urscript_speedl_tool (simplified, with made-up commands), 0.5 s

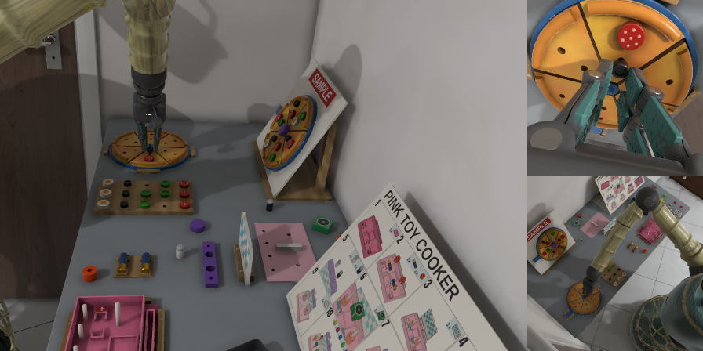R -241 628 1217, -5 96 29, -99 -1 -14, 18. Camera 683, 6 50 86, 99 -11 0

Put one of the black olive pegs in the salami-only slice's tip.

speedl(in_tool([0.008, -0.001, 0.022, 0.00, 0.00, 0.00]), a=5)
rq_move(228)
